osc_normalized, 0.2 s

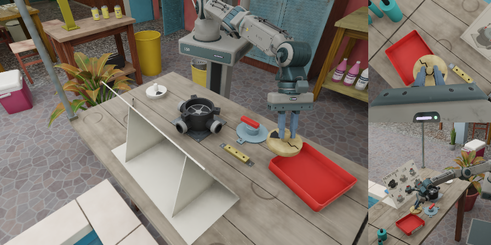R 647 592 127, 38 26 -89, 52 -85 -2, 20. Camera 1201 613 581, -63 -44 -65, -55 83 -3

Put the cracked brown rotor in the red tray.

[-0.011, 0.049, -0.009, 0.070, -0.071, 0.084, 0.74]
